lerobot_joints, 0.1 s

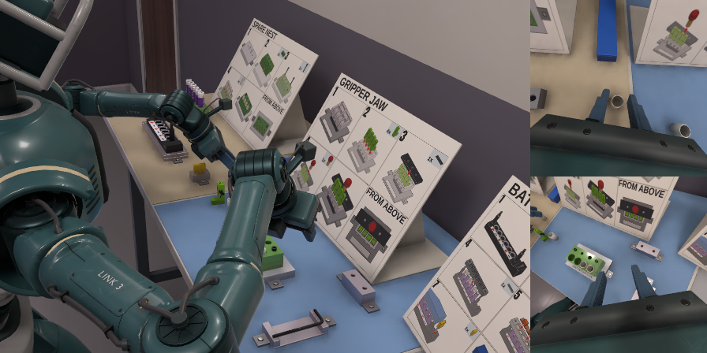R joints 98 73 -84 130 -93 62 21, 431 -196 157, 48 39 -78, 64 -77 1, 45. L joints 47 65 -50 121 -130 67 40, 506 263 42, 63 -13 -77, -21 -98 0, 33. Torso joints 362. Base. Camera 39 -939 692, 36 81 -46, 92 -40 3
{"right_j1.pos": 97.6, "right_j2.pos": 73.0, "right_j3.pos": -84.1, "right_j4.pos": 130.5, "right_j5.pos": -93.1, "right_j6.pos": 62.4, "right_j7.pos": 21.1, "right_grip.pos": 41, "left_j1.pos": 46.6, "left_j2.pos": 64.6, "left_j3.pos": -50.0, "left_j4.pos": 120.9, "left_j5.pos": -129.7, "left_j6.pos": 66.6, "left_j7.pos": 40.0, "left_grip.pos": 30, "t1.pos": 362.0, "forward.pos": 0.0, "left.pos": 0.0, "turn_left.pos": 0.0}

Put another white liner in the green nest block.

{"right_j1.pos": 97.6, "right_j2.pos": 73.0, "right_j3.pos": -84.1, "right_j4.pos": 130.5, "right_j5.pos": -93.1, "right_j6.pos": 62.4, "right_j7.pos": 21.1, "right_grip.pos": 41, "left_j1.pos": 46.0, "left_j2.pos": 64.6, "left_j3.pos": -50.2, "left_j4.pos": 120.8, "left_j5.pos": -130.3, "left_j6.pos": 66.1, "left_j7.pos": 40.2, "left_grip.pos": 29, "t1.pos": 362.0, "forward.pos": 0.0, "left.pos": 0.0, "turn_left.pos": 0.0}
